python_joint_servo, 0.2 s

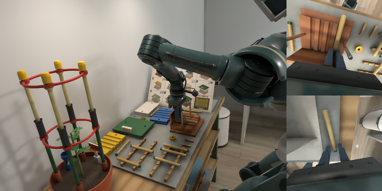R joints 82 44 -101 82 -94 72 5, 518 -271 28, 0 0 -100, 55 -84 0, 26. L joints -66 147 45 112 -81 54 -91, 410 168 79, 0 0 -100, -36 93 0, 11. Torso joints 350. Base. Camera -202 807 566, 75 -54 -37, -61 -78 -11
right.servo_j([1.427, 0.776, -1.767, 1.428, -1.638, 1.263, 0.094])
right.gripper.move(0.026)
left.servo_j([-1.155, 2.560, 0.779, 1.961, -1.422, 0.944, -1.584])
left.gripper.move(0.011)
torso.move(0.350)
base.move(0.000, 0.000, 0.000)

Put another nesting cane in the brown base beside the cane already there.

right.servo_j([1.422, 0.771, -1.765, 1.416, -1.630, 1.263, 0.093])
right.gripper.move(0.002)
left.gripper.move(0.000)
